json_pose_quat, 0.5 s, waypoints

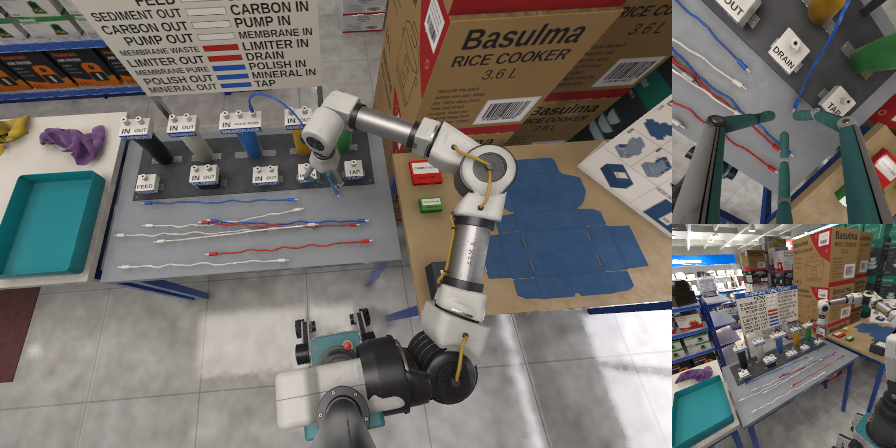R 625 -56 921, 12 -2 -99, 14 -99 4, 32, tips 0 -22 199, 19 11 199, -19 12 199. Base. Camera 159 -14 1736, 35 -6 -93, -16 -99 0
{"arm": {"position": [0.625, -0.056, 0.921], "rotation": [0.014, 0.995, 0.071, 0.061], "gripper": 0.032, "thumb": [0.000, -0.022, 0.199], "index": [0.019, 0.011, 0.199], "middle": [-0.019, 0.012, 0.199]}, "base": [0.000, 0.000, 0.000]}

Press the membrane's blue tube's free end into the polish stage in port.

{"arm": {"position": [0.623, -0.104, 0.832], "rotation": [0.006, 0.995, 0.090, -0.049], "index": [0.020, 0.012, 0.199]}}
